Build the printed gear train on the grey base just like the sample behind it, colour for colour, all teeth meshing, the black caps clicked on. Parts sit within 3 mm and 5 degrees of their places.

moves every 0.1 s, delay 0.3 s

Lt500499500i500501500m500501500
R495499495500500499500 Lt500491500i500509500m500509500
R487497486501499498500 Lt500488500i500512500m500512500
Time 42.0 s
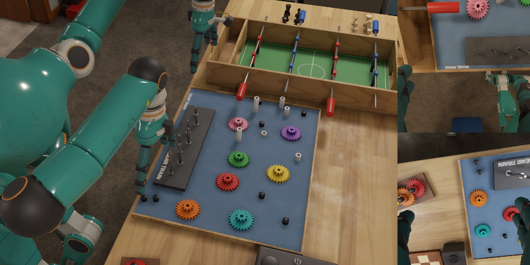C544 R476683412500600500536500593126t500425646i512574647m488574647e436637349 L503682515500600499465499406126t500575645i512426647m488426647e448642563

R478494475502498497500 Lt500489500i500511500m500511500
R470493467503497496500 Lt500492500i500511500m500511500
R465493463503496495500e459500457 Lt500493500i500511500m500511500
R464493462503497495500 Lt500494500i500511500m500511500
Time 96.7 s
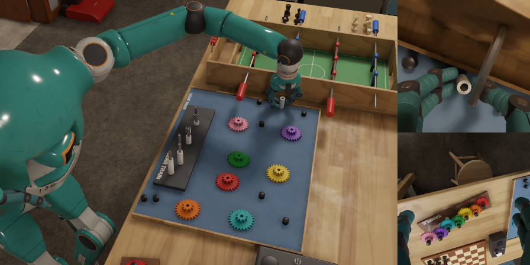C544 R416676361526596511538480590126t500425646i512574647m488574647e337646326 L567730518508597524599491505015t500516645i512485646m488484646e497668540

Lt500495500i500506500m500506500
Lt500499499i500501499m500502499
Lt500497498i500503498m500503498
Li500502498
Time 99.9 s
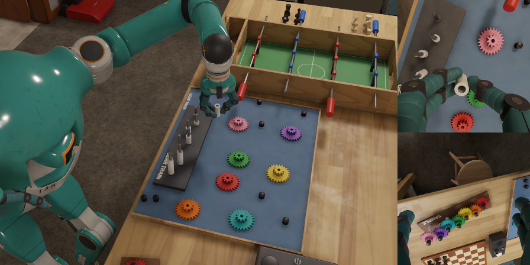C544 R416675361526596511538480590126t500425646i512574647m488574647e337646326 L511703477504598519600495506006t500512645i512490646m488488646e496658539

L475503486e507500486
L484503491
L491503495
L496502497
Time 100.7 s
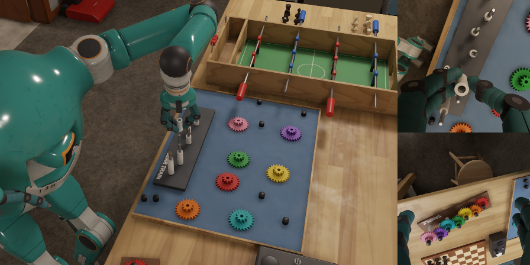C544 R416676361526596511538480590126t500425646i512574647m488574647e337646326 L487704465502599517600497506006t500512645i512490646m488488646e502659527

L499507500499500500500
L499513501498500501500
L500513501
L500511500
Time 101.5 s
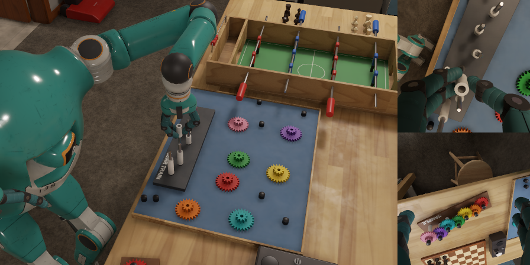C544 R416676361526596511538480590126t500425646i512574647m488574647e337646326 L487711465500599515600499507006t500512645i512490646m488488646e502662529

L500525500
L500513500
L499507500
L499504500
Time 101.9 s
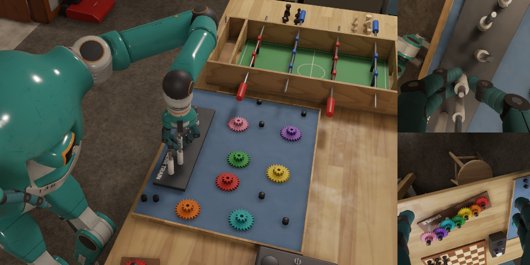C544 R416676361526596511538480590126t500425646i512574647m488574647e337646326 L487723465500599516600499507006t500512645i512490646m488488646e503666529

L500502500
hold
hold
Li500501500m500502500
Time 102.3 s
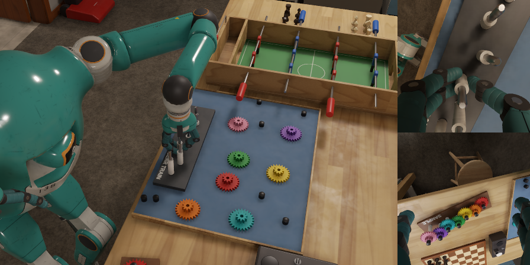C544 R416676361526596511538480590126t500425646i512574647m488574647e337646326 L487725465500599515600499507006t500512645i512490646m488488646e503668529

Lt500499500m500501500
Lt500501500i500499500m500499500
Lt500502500i500498500m500498500
Lt500504500i500496500m500496500
hold
Lt500503500i500496500m500498500
hold
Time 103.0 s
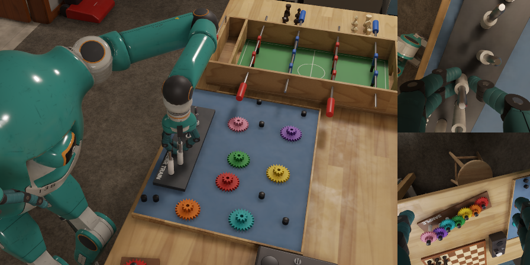C544 R416676361526596511538480590126t500425646i512574647m488574647e337646326 L487726465500599515600499507009t500514645i512488647m488486647e503668529

L500499500t500504500i500495500m500497500
L500490500t500509500i500490500m500491500
L501479499
L503467498500501500500
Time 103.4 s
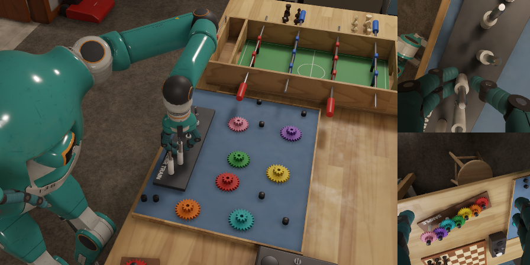C544 R416676361526596511538480590126t500425646i512574647m488574647e337646326 L487725465500599515600499507016t500517645i512484647m488484647e503668529

L506459496499501500500e498481497
L514460490498503500500
L523468483497505500500
L530488478496506501500
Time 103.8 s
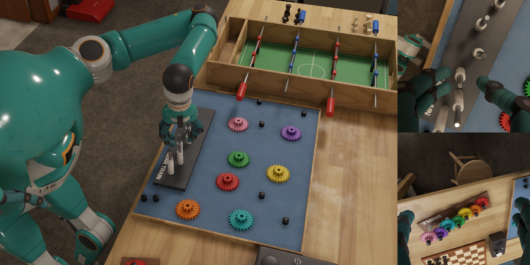C544 R416676361526596511538480590126t500425646i512574647m488574647e337646326 L488712464500599514600499506033t500526645i512475647m488475647e502662529

L534508475496506501500
L534521475495506501500
L534525475495507500500
L532527477495507500500
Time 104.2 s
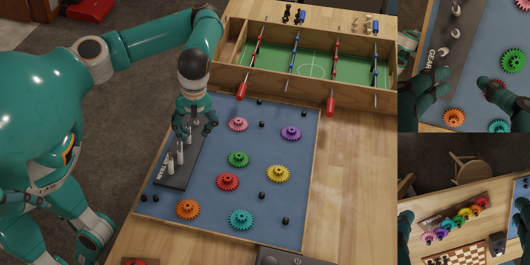C544 R416675361526596511538480590126t500425646i512574647m488574647e337647326 L499705456500600509600500499034t500526645i512475647m488475647e504661524

L529527478496506500500
L523524483497504500500
L515518489497503500500
L508512494
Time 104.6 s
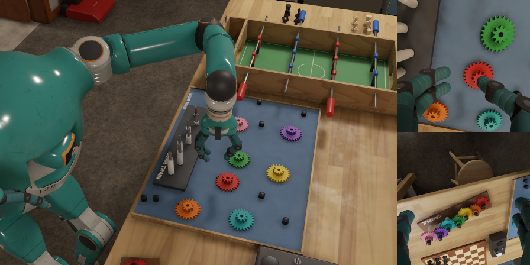C544 R416676361526596511538480590126t500425646i512574647m488574647e337647326 L513715445499600503599501489034t500526645i512475647m488475647e507668518

L504508497
L502503498
L501501499
hold
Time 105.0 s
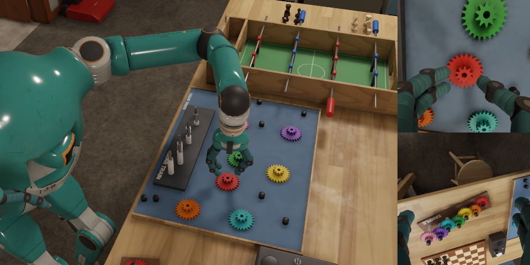C544 R416675361526596511538480590126t500425646i512574647m488574647e337647326 L519722440498600500599501485034t500526645i512475647m488475647e508673514

hold
L499506500
L499511499
L499512499
L500510500
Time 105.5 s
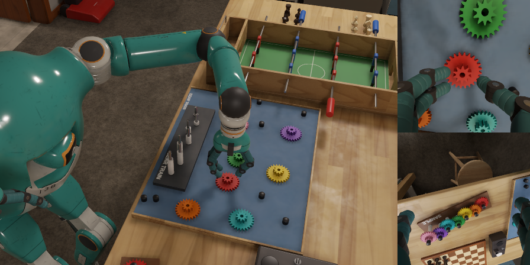C544 R416676361526596511538480590126t500425646i512574647m488574647e337647326 L519723440499600500599501485034t500526645i512475647m488475647e508673514

L500507500
L500504500
hold
hold
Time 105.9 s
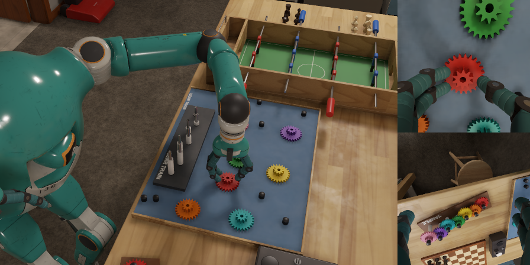C544 R416676361526596511538480590126t500425646i512574647m488574647e337647326 L519728440499600500599501485034t500526645i512475647m488475647e508675514

Lt500496500i500504500m500505500
Lt500495500i500505500m500506500
Lt500495500i500505500
Lt500495500i500505500m500506500
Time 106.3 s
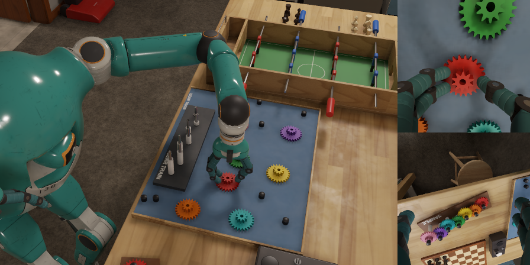C544 R416676361526596511538480590126t500425646i512574647m488574647e337647326 L519729440499600500599501485034t500526645i512475647m488475647e508676514

Lt500495500i500505500m500506500
Lt500498500i500505500m500506500
Li500501499m500502499
L500501500t500495498i500503499m500504498
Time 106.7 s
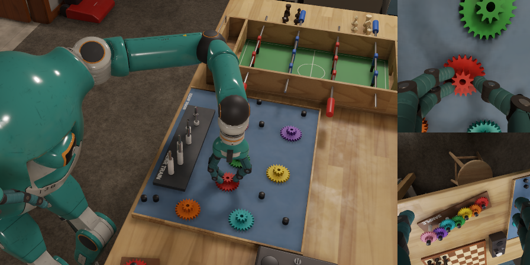C544 R416676361526596511538480590126t500425646i512574647m488574647e337647326 L519729440499600500599501485022t500520646i512481647m488481647e508676514

Lt500493498m500505498
L500500500i500504499
L500499500
Lt500494498
L499497501
L498489505e498491507
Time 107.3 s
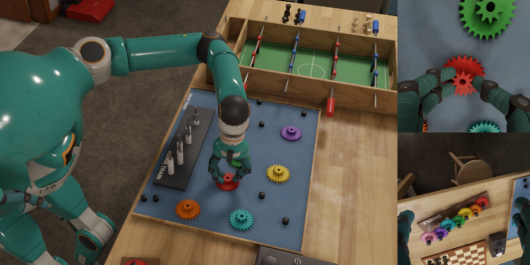C544 R416676361526596511538480590126t500425646i512574647m488574647e337647326 L519729440499600500599501485020t500519646i512482647m488482647e508676514

L496481513500501500500
L491479528500502500500
L485481541500502501500
L484481547500502501500
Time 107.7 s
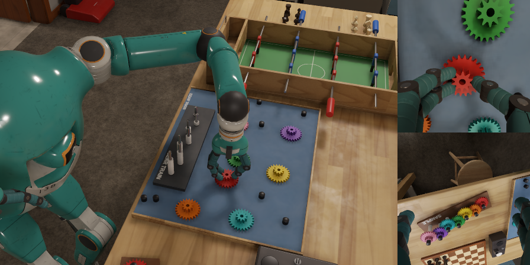C544 R416675361526596511538480590126t500425646i512574647m488574647e337646326 L518725441499600499599501485019t500519646i512482647m488482647e508674515

L483483549500503501500
L483484550500503500500
L483485550500503500500
L483487550500503501500
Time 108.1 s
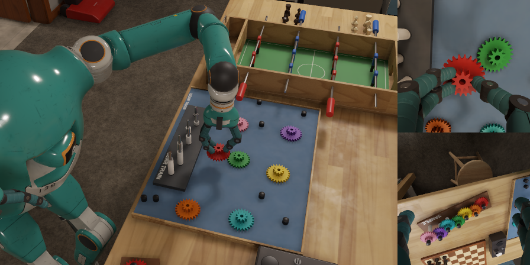C544 R416676361526596511538480590126t500425646i512574647m488574647e337646326 L513717460499600499598501482019t500519646i512482647m488482647e502666531

L483490550501503501500
L482495551501503501500e442463529
L483501549500503501500e441468523
L486506540e452477515
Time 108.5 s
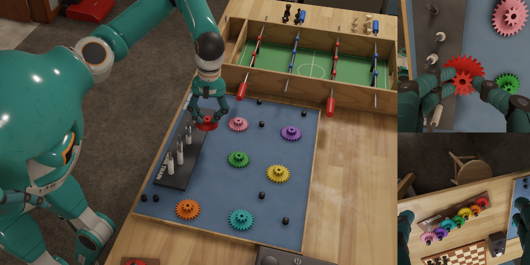C544 R416676361526596511538479590126t500425646i512574647m488574647e336646326 L505710482499600499597501477019t500519646i512482647m488482647e484652551

L490508528500501500500
L495508516
L498507508
L499505503
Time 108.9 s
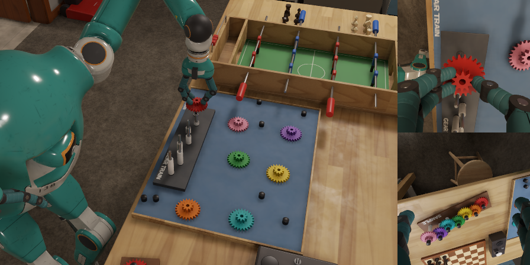C544 R416675361526596511538480590126t500425646i512574647m488574647e336646326 L498712502499600499596501474019t500519646i512482647m488482647e457636562

L500502501
hold
hold
L502503500
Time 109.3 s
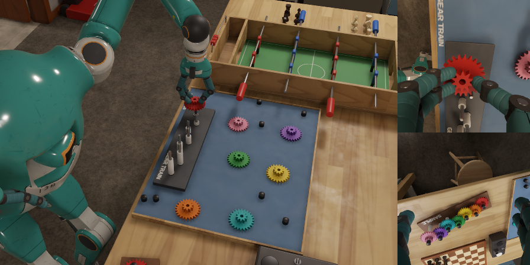C544 R416676361526596511538480590126t500425646i512574647m488574647e336646326 L498714504499600499596501473019t500519646i512482647m488482647e455636563

L503506499501500501500
L502508499
L501509500
L500513500
L500516500
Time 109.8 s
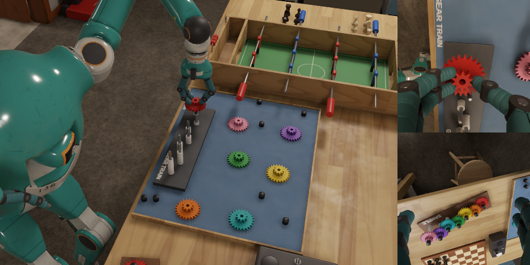C544 R416676361526596511538480590126t500425646i512574647m488574647e337646326 L498716504498600500596502473019t500519646i512482647m488482647e457636562

L500514500
L500508500
L500505500
L500504500
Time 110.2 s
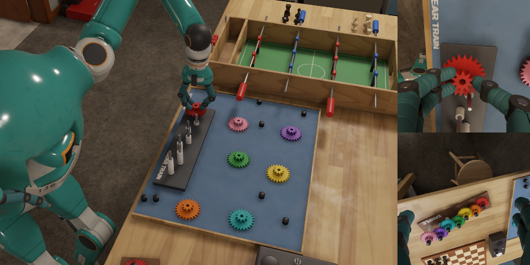C544 R416676361526596511538480590126t500425646i512574647m488574647e337646326 L499721504498600500596502473019t500519646i512482647m488482647e459637561

L500503500
hold
hold
Lt500496499i500503499m500504499
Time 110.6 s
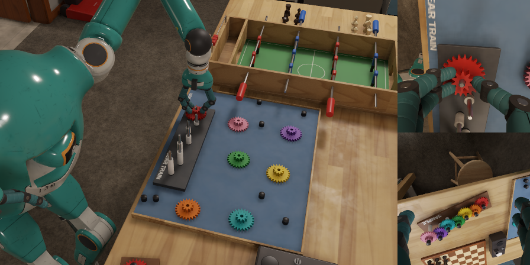C544 R416676361526596511538480590126t500425646i512574647m488574647e337646326 L499724504498600500596502473019t500519646i512482647m488482647e460637561

Lt500499500i500501500m500502500
Lt500501500i500499500m500499500
Lt500502500i500498500m500498500
Lt500503500i500496500m500496500
Lt500504500i500495500m500495500
Lt500504500i500495500m500494500
Li500497500m500497500
Li500499500m500499499
